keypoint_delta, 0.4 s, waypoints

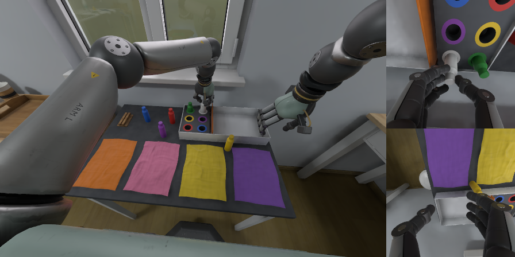R 281 340 311, 1 98 17, -100 0 9, 62, tips 0 -41 145, 23 39 146, 0 39 146, -23 39 146. L 57 440 598, 4 94 35, -100 1 9, 16, tips 0 16 146, 23 -10 146, 0 -18 148, -23 -10 146. Base. Head 5 48. Camera 571, 0 75 67, 100 0 0

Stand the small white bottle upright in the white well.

R499500501505500498496500499t500500500i500500500m500500500r500500500 L500508500515500499485500501t500497499i500499500m500507498r500499500 B500500500 E499500
